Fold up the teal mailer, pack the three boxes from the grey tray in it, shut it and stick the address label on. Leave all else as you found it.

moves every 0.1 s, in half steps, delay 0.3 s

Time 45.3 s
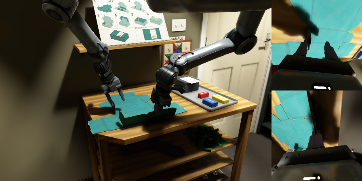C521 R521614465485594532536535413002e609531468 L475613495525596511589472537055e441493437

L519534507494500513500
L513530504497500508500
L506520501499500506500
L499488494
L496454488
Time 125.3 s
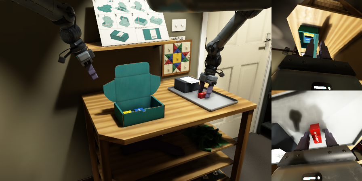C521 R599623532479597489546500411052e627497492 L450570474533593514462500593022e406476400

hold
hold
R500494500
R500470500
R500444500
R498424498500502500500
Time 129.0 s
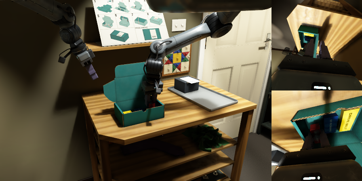C521 R515615485492597523407501463025e589518484 L450570474533593514462500593022e406476400

R500514498
R500504500
hold
hold
R500500500500500500512
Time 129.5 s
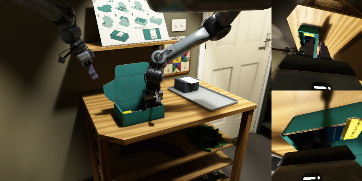C521 R514623485491597523407500463025e587519482 L450570474533593514462500593022e406476400

hold
hold
hold
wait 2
R500486500
R500460500
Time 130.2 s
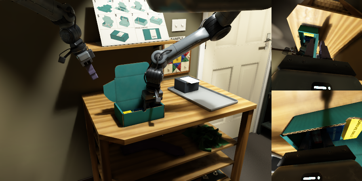C521 R514623485491597523407500463037e587519482 L450570474533593514462500593022e406476400

R500436502e515482518
R500422502e513478520
R500424500e508480517
R500436500e502484514
R500458500
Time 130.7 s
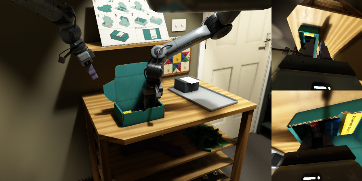C521 R515615485491597523407500463037e590517484 L450570474534593514462500593022e406476400

R500482500
R500496500
hold
hold
B496501499
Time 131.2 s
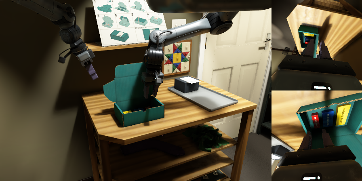C521 R515600485491597523407500463037e591513487 L450570474534593514462500593022e406476400

B485501498
B469502497
B456503496
B448503495
B446503495
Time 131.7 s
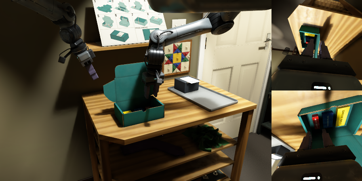C521 R516600482491597523407500463037e592513485 L451570471533593514463500593022e407476398

B451503495
B461502496
B475501498
hold
hold
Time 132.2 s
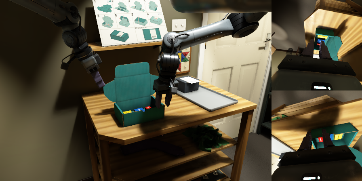C521 R528601453492597523406500465037e604513454 L463571444534593513465500594022e417476371

hold
hold
hold
hold
R497480523503480508503 L496502527500500500518
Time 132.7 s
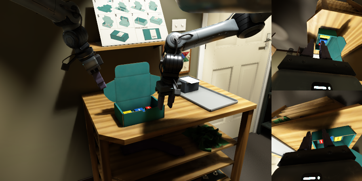C521 R529600452492597523406500465037e605513453 L464570443534593513465500594022e418476369

R492458547506458515500 L490504558
R494436576509440521500 L490502586500498500500
R490422584512426527500 L483504595
R488414590512420529500e588424526 L484506601
R489412592512416531500e571424520 L484508599
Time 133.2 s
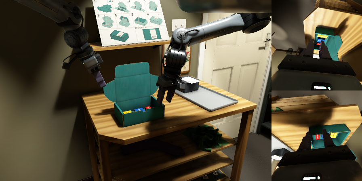C521 R528592461476595522420494440040e616505458 L462571454534593513464500593022e422477378

R488410590513414533500 L486514591500498502500
R492410588512416531500 L495526577
R492412588512418531500 L505540550
R492420586512422529500 L513550524
R476450574509440523500 L515554508
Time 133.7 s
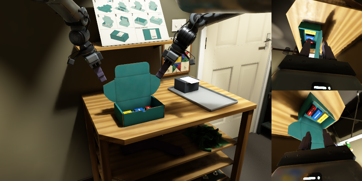C521 R525568485441581498489490401040e632487463 L458575479534593513463501593040e442480402

R460484560506462515500 L513546506
R452516533503482506500 L506526501
R453534509
R459542494500500500500
R466538489
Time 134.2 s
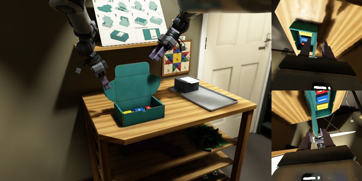C521 R517558504435571473537500407040e610480468 L462586483533593513463500593040e453487407

R481522493
L500500500
hold
hold
hold
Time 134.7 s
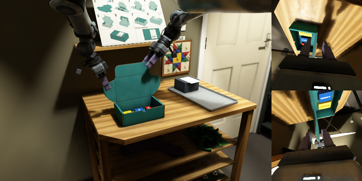C521 R510566502435571473538500407040e601484466 L462586483533593513463500593040e452487407

hold
R500500502
hold
hold
hold
R500500500500500500460 L500500500500500500460
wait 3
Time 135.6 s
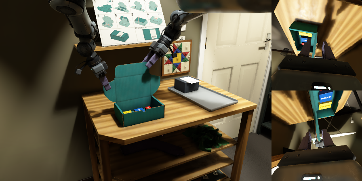C521 R510566502435571473537500407040e601484466 L462586483533593513463500593040e452487407

hold
hold
hold
hold
R502502498511500505500
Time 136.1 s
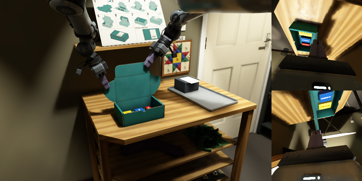C521 R510566502435571473537500407002e601484466 L462586483533593513463500593002e452487407

R505504491530500512500e575508504
R508506485545500518500
R510508482554500523500
R509510481558500524500
R509512481558500526500
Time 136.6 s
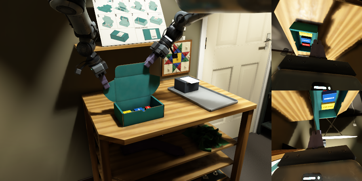C521 R510566501431570484537516409002e609485467 L462586483533593513463500593001e452487407

R508514483558500526500
R506516483558500526500e540546468
R506518485560500526500e520552469
R504520487560500526500
R503522490560500524500
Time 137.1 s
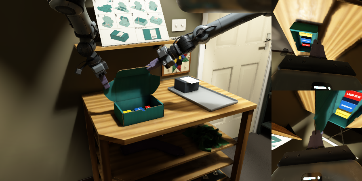C521 R512568496417552518528568433002e632494461 L462586483532594514463499593001e452487407

R501522492558500524500
R501520494554500523500
R499518496547502520500
R499512496532502512500
R500504498515502504500
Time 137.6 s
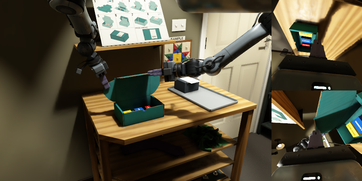C521 R514574494408515537508598480002e631511451 L462587483532594513463499593001e452487407

R500502500504500501500
hold
R500500500
hold
R500500500500500500528
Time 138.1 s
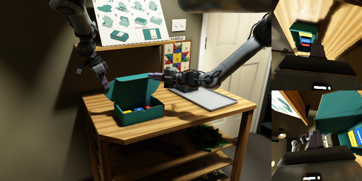C521 R514576493408500539500600500002e625520445 L462587483532594513463500593001e452487407

hold
hold
hold
hold
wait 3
R513502494
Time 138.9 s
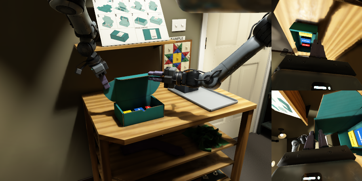C521 R514576493408500539500600500030e625520445 L462587483532594513463500593001e452487407

R538502483
R557502488486504490500e560466514
R559502504462510473500e579428533
R545496522442514462500e577406542
R534498526433514455500e552402543
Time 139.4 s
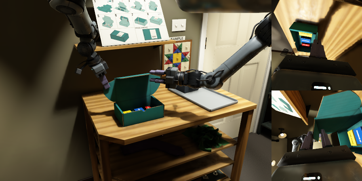C521 R519576491408502539501600498030e632517446 L462587483532594513463500593001e452487407

R526498527431516453500e522406543
R526494527431516453500
R528494526431516453500
R530494528428516449500
R528490526428516449500
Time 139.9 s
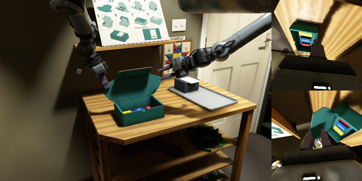C521 R529576496422551537529581449030e643497455 L462587483533594513463500593001e452487407

R514490528437516456500e371456542
R496498527449512465500e353458529
R476504530466508476500e354474512
R460512534486504490500
R459528522
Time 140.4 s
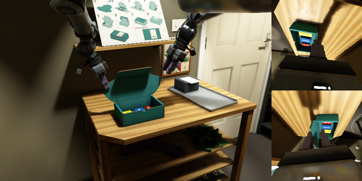C521 R536574503457590499540518410030e623482466 L462587483533594513463500593001e452487407

R467540507
R478544499
R483544496
R487532496500500500500
hold
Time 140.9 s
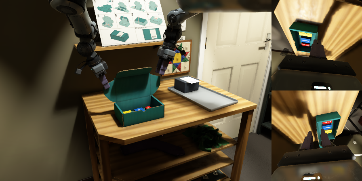C521 R527581509467593486538500407030e592484465 L462587483533594513463500593001e453487407

hold
R500500502500500500470 L502500500500500498500
hold
hold
hold
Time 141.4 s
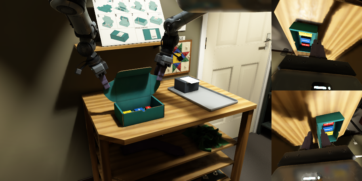C521 R526586509467593486538500407030e587487463 L462587483533594513463500593001e453487407

hold
L500500500
hold
R501500496500514500500 L503502495500486498500
R504502487500534500500 L507502489500466498500
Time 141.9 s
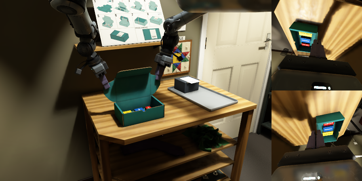C521 R525587509467593486538500407002e587487463 L462587483533594513463500593001e453487408

R503500481500546500500 L510502484500454498500e434508445
R501500482500552500500 L512502484502448498500
R498500482500556502500e561512502 L514502484502444498500
R497500480498556502500e546514498 L516500488502444498500
R495500480498556500500 L517500490500444498500
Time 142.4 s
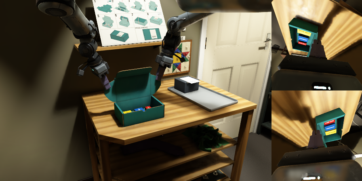C521 R526587506465594496512500401002e603490465 L463586481528594521440500580001e440489397

R495500480498554500500 L517500492500444498500
R493500481498554500500 L517502492502446498500
R492500483500554500500 L519502493502446500500
R488500484498554500500 L520500497500446500500
R488500486498554500500 L520500499500446500500e517516508
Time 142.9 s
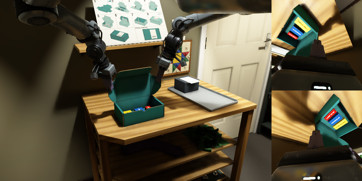C521 R525586501468594515459500409002e612495463 L468586477513594533407500537001e435495389

R486500488498554500500 L518500501500446500500e522514513
R484502486498554500500 L518502501500446500500e529518518
R486504484507550505500 L520506499508450503500e521524507
R491508479518544510500 L519508491521456505500
R498516474526530515500e520524487 L520518481530470510500
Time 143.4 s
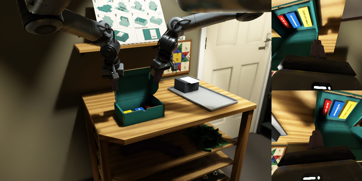C521 R522586497480593529418500442002e605500460 L473586477495594535401500485001e441500391

R504520473535512517500e540510494 L515522478538488515500
R510524470541500517500e539498503 L515526474543498516500
R508526471539498517500e511486509 L514528472540502515500
R508526473536498515500e475478512 L513528474538502515500
R507528479536498515500e441480508 L511530478536502515500
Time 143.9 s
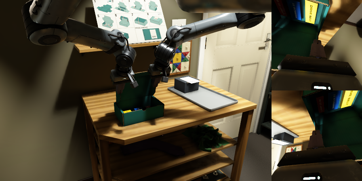C521 R521590491480580556405499468002e610505458 L477590473476581554410501457001e439505384

R507532479538498515500e413490498 L509534479539502517500
R504522485530498510500e420498491 L506526483530502512500
R501508494513498504500e463500493 L501512492513502506500e529508518
hold
R500500502500500500500
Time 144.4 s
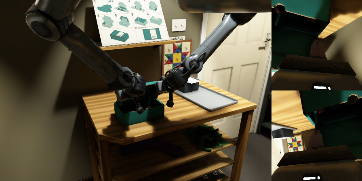C521 R524598485470551580406496467002e595501459 L480597467465551579409504458001e449502397

hold
R500500500500500500540
R500498500500500500540
R500498500500502500540
R500500500500502500540
R500500500500500500540
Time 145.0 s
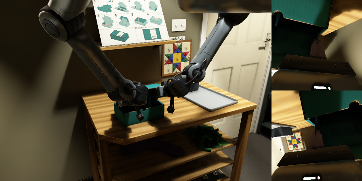C521 R524598485468549582406496466002e594501459 L480598466465548580409503458001e449503397

R500500500500500500540
R500500500500500500529
hold
hold
hold
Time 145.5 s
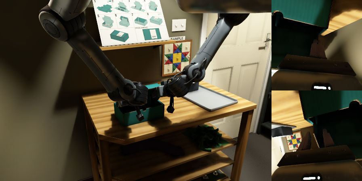C521 R524598485469548582406497467042e594501458 L480598466465548580409503458001e449503397

R504494487
R513480466
R523478464
R530486486
R533492502
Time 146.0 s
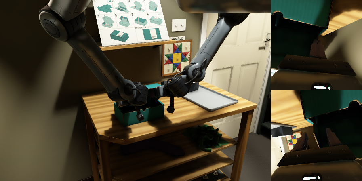C521 R524597484469548582406497466065e594501459 L480598466465548580409503458001e449503397

R535496505
R535496505500498498500e537506503
R538488513497482490500e576504508
R541476519494462483500e598470519
R512460516490442473500e612438523
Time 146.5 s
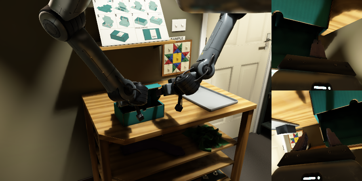C521 R533593480469549582406497466065e599497462 L480598466465548580409503458001e449503397

R482456501487426465500e619436512 L502500502500502498500
R469452492487420463500e603440502
R466452489485418464500e567444501
R447458483483418462500e502448512
R424464476483420462500e427444524
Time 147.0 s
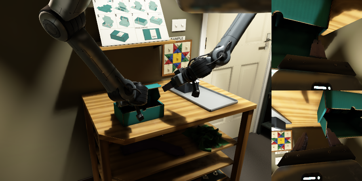C521 R537586482451562561428510431065e623487465 L480598466465548580409503459001e449503397

R401466473483424466500e372442526
R387470471483428468500e340450514
R380480466484436474500e330474497 L527502502
R382494466488450484500e344492479
R440522478494474487500e400510478
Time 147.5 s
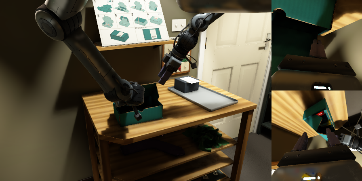C521 R523576479456589506508510401064e609467470 L476598466466547581410508457005e447502396

R462532485497492496500
R487542492
R497536496500500500500
R500522498
hold
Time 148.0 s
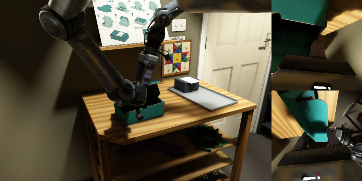C521 R503578472468594487539500408065e585469466 L480598467466547581409504459001e449503397

hold
hold
L499504496498500498540
L499504496496500499540
L499504496496500499540
L499504496498500498540
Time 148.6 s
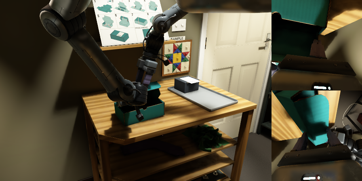C521 R502583472468594486539500408065e583473465 L480598467465547581409504459001e450503397

L500502498498500500540
L500500502498500500540
L502500500500500500534
hold
hold
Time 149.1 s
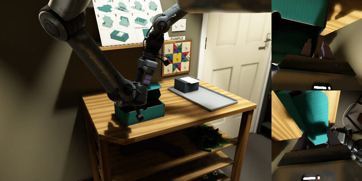C521 R502583472468594487539500408065e584473465 L480598467465548580409503459041e449503397

hold
hold
hold
L503494492
L512482470e492494497
L502478455e485490494
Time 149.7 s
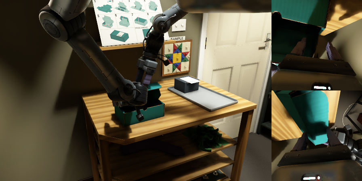C521 R502583472468594487539500408065e584473465 L480598466465548580409503459070e449503397

L473482449e474486487
L446488457496508501500e456482472
L438498472490522503500e437474454
L449504493483542508500e425464440
L480510513474566514500e424458430
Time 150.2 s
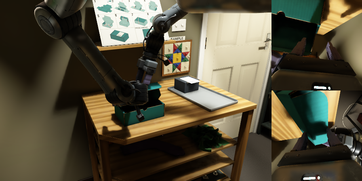C521 R503583472468594486539500408065e584473465 L477594457466549580408503460070e443500393

L501512524468582515500e434458432
L506514527464586515500e455462450
L503512524464586515500e477472477
L501512520464586515500e497478510
L498512516462586515500e522476554
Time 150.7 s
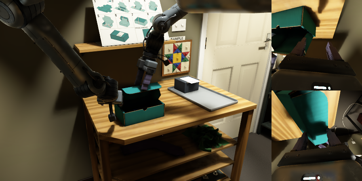C521 R502583472468594486539500408065e584473465 L470595458499562578401490506070e427491380

L498510516464582515500e546478584
L500514516469570512500e563490590
L506526513477550509500e567512575
L512532512487530506500e558528551
L515534508492512503500
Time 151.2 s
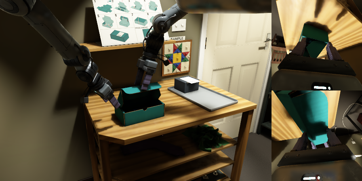C521 R502583472468594487539500408065e583473465 L470599463538587532444494583070e433485391

L515534506
L515536506
L513528504
L506512503
hold
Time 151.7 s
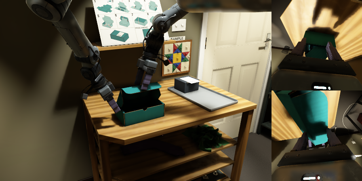C521 R502583472468594487539500408065e583473465 L473608466539591516461501592070e445492399

hold
hold
L498488500
L498476500
L503480506
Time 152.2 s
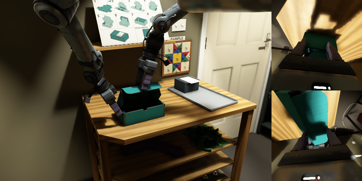C521 R503583472468594486539500408065e583473465 L474611466539591516461500592070e446494400

L512494511500498500500
L511506509
L505514503
L500516502
L500516500
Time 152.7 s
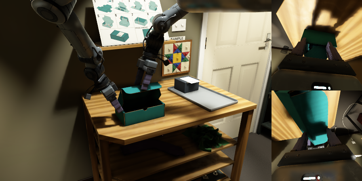C521 R502583472468594487539500408065e583473465 L475608468539591517460500592070e445492400

hold
hold
R503514508
R506524515502498500500
R504530518506498503500
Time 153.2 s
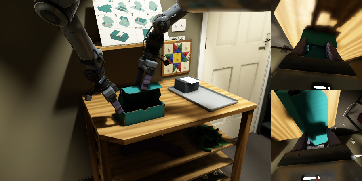C521 R502583472468594487539500408065e583473465 L475609468540590517460500592069e446493400

R502532518513498504500
R498532516510500503500
R496530517
R494530517498500500500e486536488
R496530515496500499500e484538484
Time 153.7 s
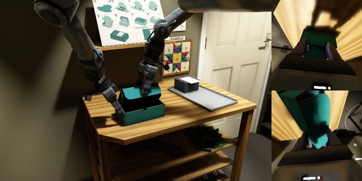C521 R502590476467594491540505409065e583477464 L475609468540590517460500592069e446493400

R499532506504500501500
R502534502513500504500
R505536493517500506500
R507532491517500506500
R507522491509500505500
